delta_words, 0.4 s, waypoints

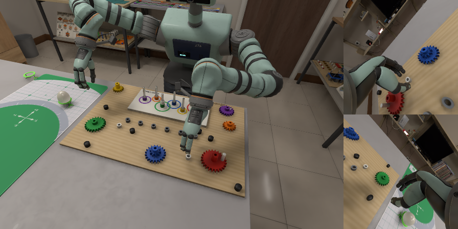R -278 355 543, 0 100 0, -29 0 -96, 27, tips 12 19 104, 20 59 105, 6 59 106. L 61 420 337, 1 100 2, 29 -2 96, 27, tips 13 -19 104, 20 -59 105, 5 -59 105. Base. Camera 482, 2 67 74, 100 -3 0

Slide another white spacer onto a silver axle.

R right 0t500500500i500500500m500500500 L right 5 down 19 near 16 tipnear 1 open 1t500500500 B500500500
